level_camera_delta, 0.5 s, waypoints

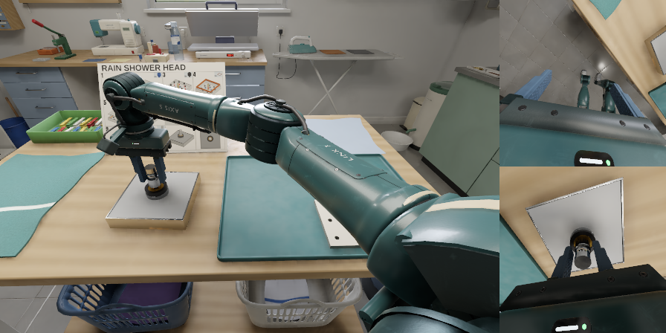R -237 356 449, 0 100 -1, -100 0 6, 38. L -457 189 146, 0 100 0, 82 0 57, 110. Base. Head -35 36. Camera 443, 0 59 81, 100 0 0

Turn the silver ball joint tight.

R500500501499367501500 L500500500 B500500500
